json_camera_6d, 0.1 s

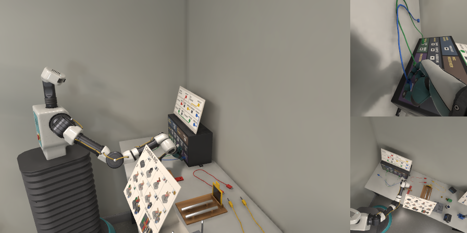R 44 284 1530, 65 63 43, -31 -29 90, 8, tips 17 30 108, 18 61 110, 6 45 63, -10 43 55, -22 42 50. Base. Camera 824, -2 -94 -33
{"arm": {"position": [0.044, 0.284, 1.530], "rotation": [-0.694, 0.720, -0.007, -0.313, -0.293, 0.903], "gripper": 0.008, "thumb": [0.017, 0.030, 0.108], "index": [0.018, 0.061, 0.110], "middle": [0.006, 0.045, 0.063], "ring": [-0.010, 0.043, 0.055], "little": [-0.022, 0.042, 0.050]}, "base": [0.000, 0.000, 0.000]}

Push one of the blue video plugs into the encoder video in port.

{"arm": {"position": [0.046, 0.284, 1.531], "rotation": [-0.697, 0.717, -0.007, -0.313, -0.295, 0.903], "gripper": 0.000, "thumb": [0.020, 0.053, 0.093], "index": [0.023, 0.038, 0.094], "middle": [0.006, 0.045, 0.063], "ring": [-0.011, 0.043, 0.055], "little": [-0.022, 0.042, 0.050]}, "base": [0.000, 0.000, 0.000]}
